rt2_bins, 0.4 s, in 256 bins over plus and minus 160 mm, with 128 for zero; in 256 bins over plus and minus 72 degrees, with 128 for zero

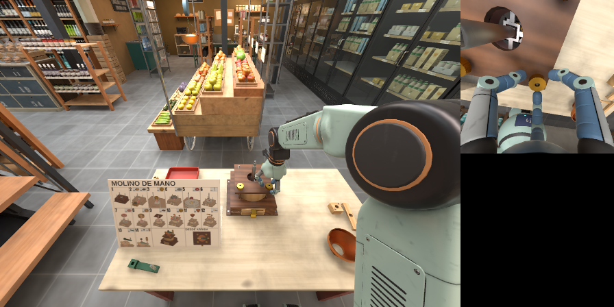R 465 41 175, 0 0 -100, -27 -96 0, 42, tips 0 -29 146, 25 14 147, -25 15 147. Base. Head 0 41. Camera 59 210 717, 75 0 -66, 0 -100 0

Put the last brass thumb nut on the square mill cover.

0 112 105 156 128 128 132 166 128 125 128 130 130 128 125 129 128 128 128 128 128 128
